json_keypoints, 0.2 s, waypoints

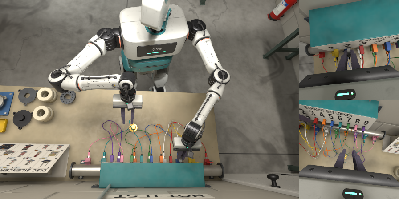R 465 -200 312, 44 -8 -89, -18 -98 0, 29. L 689 47 214, 42 -8 -90, -19 -98 0, 13. Base. Camera 654 -210 1214, -30 15 -94, 19 98 9
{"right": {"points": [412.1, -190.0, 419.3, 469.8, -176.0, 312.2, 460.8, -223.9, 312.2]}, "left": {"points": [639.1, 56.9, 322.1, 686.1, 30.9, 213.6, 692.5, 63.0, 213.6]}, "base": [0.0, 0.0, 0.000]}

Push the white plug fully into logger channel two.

{"right": {"points": [411.8, -190.8, 419.3, 469.6, -176.1, 312.4, 460.7, -224.0, 312.1]}, "left": {"points": [648.9, 54.1, 322.2, 697.3, 35.1, 213.5, 701.0, 55.0, 213.6]}}
